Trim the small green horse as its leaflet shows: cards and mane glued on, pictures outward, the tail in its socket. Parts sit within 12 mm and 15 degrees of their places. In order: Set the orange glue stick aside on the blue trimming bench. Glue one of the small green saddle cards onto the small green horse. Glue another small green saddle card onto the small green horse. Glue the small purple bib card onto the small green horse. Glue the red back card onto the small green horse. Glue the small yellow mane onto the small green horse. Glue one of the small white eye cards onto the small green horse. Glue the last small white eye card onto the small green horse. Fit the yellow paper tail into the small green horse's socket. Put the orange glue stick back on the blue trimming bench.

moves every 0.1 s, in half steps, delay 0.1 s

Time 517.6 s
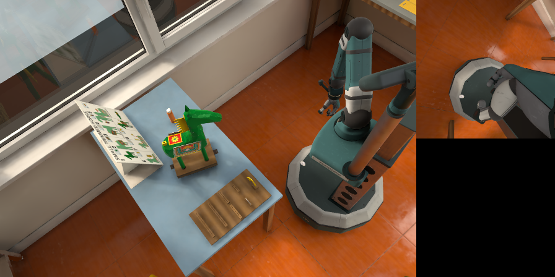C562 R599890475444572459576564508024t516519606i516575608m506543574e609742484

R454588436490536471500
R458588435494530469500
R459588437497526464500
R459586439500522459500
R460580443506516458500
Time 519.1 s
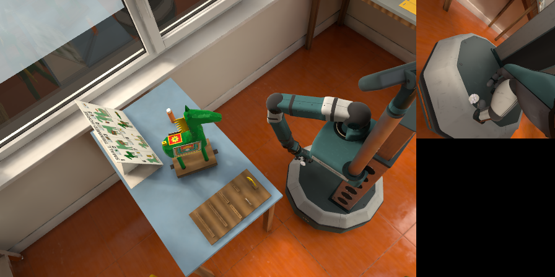C562 R577955441498600491597499475024t516519606i516575608m506543574e532817456

hold
hold
hold
R501514504499504496500
R501526506498506492500
R504528509497508495500
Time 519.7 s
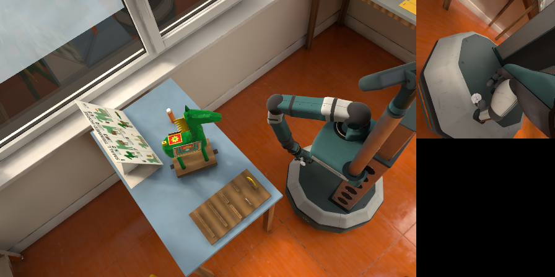C562 R578959441499600490597499474024t516519606i516575608m506543574e533820457

R506524509500508498500
R506518507500506500500
R503510504
R500506502
R500504500
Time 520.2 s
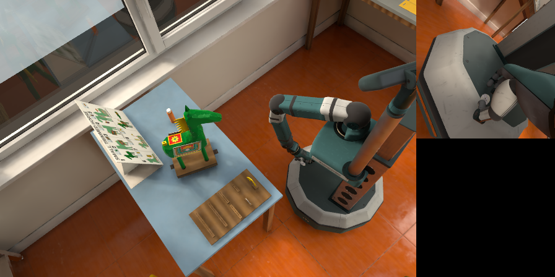C562 R579965443501599489595496469024t516519606i516575608m506543574e536826461

R504502499
R508500498500502500500
R510500498
R509500496
R512500498500502500500
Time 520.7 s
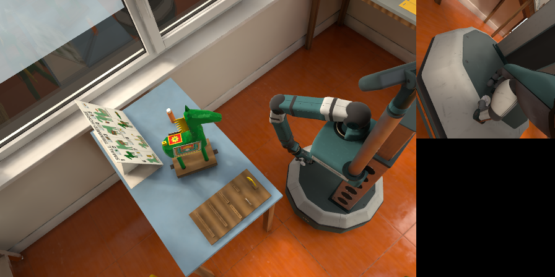C562 R580965443501599489595496468024t516519606i516575608m506543574e537827461

R512500498500504500500
R512500498
R512498498500502500500
R511498496
R509500494
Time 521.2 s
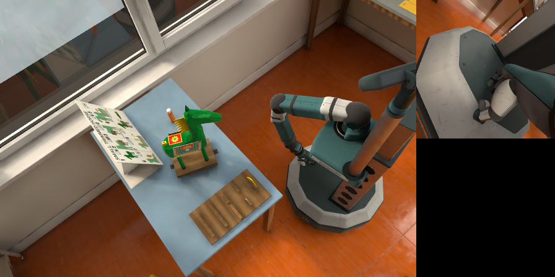C562 R583965442500599489594496466024t516519606i516575608m506543574e538827463

hold
hold
R490498500500496500500
R481496498500490500500
R478496490500484500500
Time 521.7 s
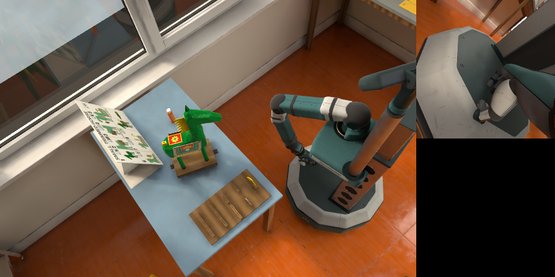C562 R584965441501599489594496467024t516519606i516575608m506543574e537827462

R481498486500482500500
R487500486500484500500
R492500489500488500500
R496500493
hold
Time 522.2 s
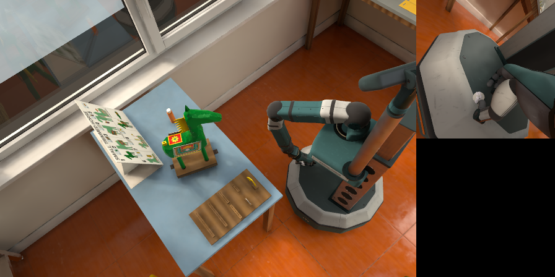C562 R579964438502599490598496479024t516519606i516575608m506543574e532827451

hold
hold
R494468499497494507500
R487434495496486511500
R475414487491472516500
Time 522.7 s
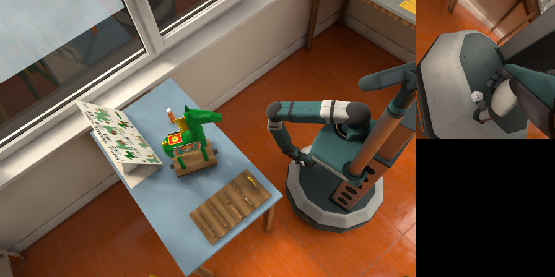C562 R579962438501599489599498483024t516519606i516575608m506543574e531824450

R465404481486458521500
R462406475482448522500
R462414473480444520500
R461418471480442520500
R463418469480442520500
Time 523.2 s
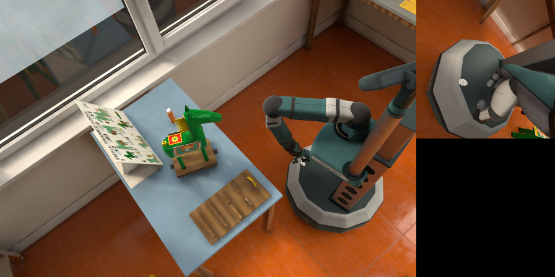C562 R569937431489596474596517522025t516519606i516575608m506543574e527795439

R461418467482442520500
R459416468482442520500
R459414468484442520500
R457412468484442520500
R454410466486442519500
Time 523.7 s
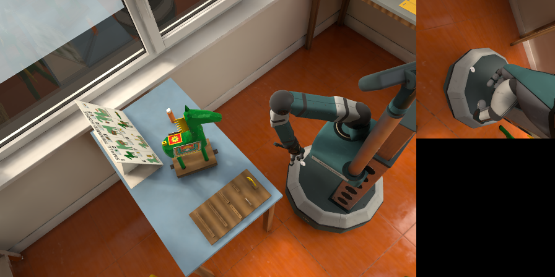C562 R558913421492587452566540563025t516519606i516575608m506543574e533768425

R454410466486442519500
R454410466488440521500
R454410466488440521500
R452408467490442520500
R452406465492442522500
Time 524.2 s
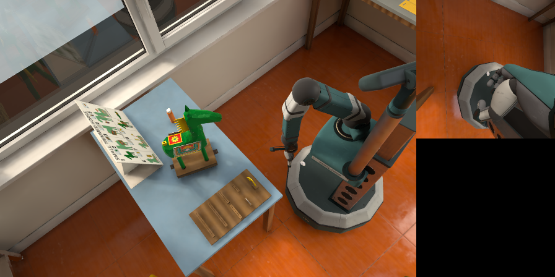C562 R546888410507581441514557581025t516519606i516575608m506543574e553741418

R454404462495440524500
R456404462497440523500
R455404460497442523500
R454404456499442525500
R456402452501442524500
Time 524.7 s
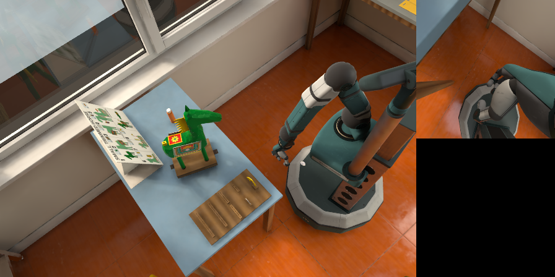C562 R535862400522581446457558569025t516519606i516575608m506543574e579725419

R457402450503442526500
R457406448503442526500
R456412446505442525500
R455422442507444525500
R453428438507444525500
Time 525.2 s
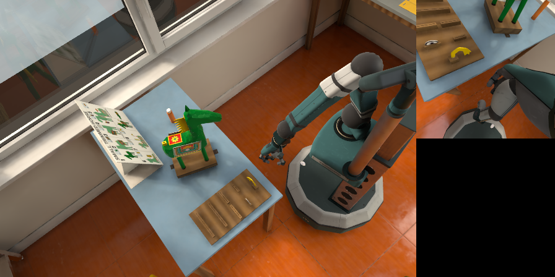C562 R522836388527589463415540534025t516519606i516575608m506543574e597720421

R450438433510442527500
R446448427511442526500
R446456423513444526500
R443460422513446526500
R441466420514446528500
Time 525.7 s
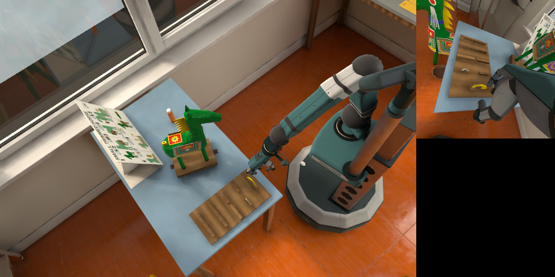C562 R507820371519597487403517485025t516519606i516575608m506543574e595720418

R441470420516446527500
R446478425515452525500
R454486436513460522500
R474494462507478513500
hold
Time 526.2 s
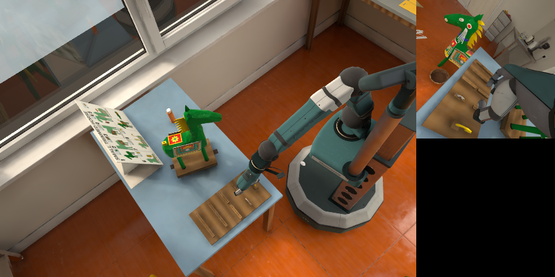C562 R491813353498600506418502443025t516519606i516575608m506543574e584724410

R502500498
hold
R500500500
hold
Rt500499501i499501502
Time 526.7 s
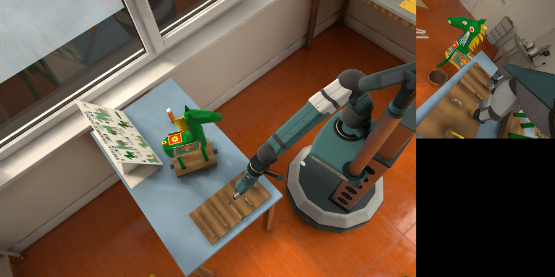C562 R490813351496600506420500441025t516519606i516575608m506543574e583725409

Rt501495509i499507510
Rt501486516i498519516
Rt499476515i500524513
Rt498476508i501519506
Rt499482502
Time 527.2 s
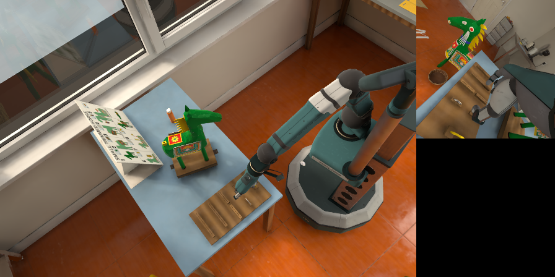C562 R490813351496600506419500441041t517510619i514589622m506543574e583725409

Ri500505499
Rt500496499
hold
Ri500501500
hold
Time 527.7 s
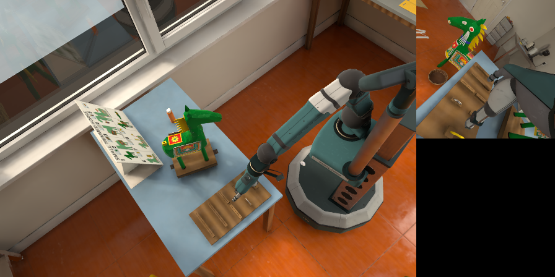C562 R490813351496600506419500441071t516488623i515605624m506543574e583725409

hold
hold
hold
hold
hold
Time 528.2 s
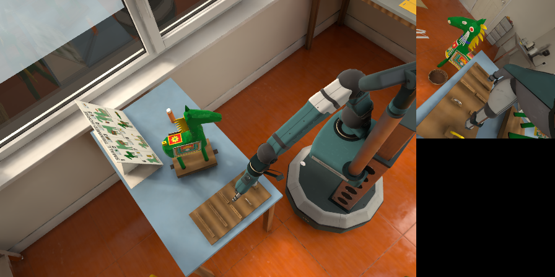C562 R490813351496600506419500441072t516488623i515606624m506543574e583725409

hold
hold
hold
hold
hold
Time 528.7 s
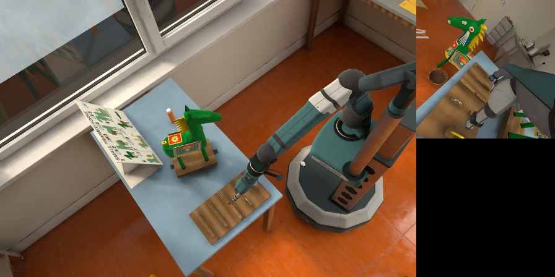C562 R490813351496600506419500441072t516488623i515606624m506543574e583725409

hold
hold
hold
hold
hold
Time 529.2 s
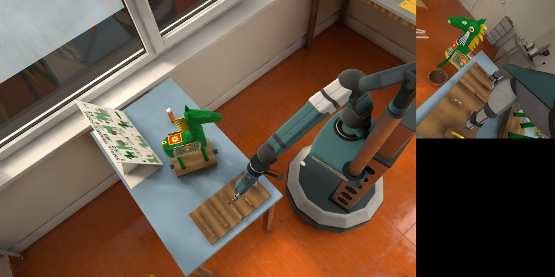C562 R490813351496600506419500441072t516488623i515606624m506543574e583725409

hold
hold
hold
hold
hold
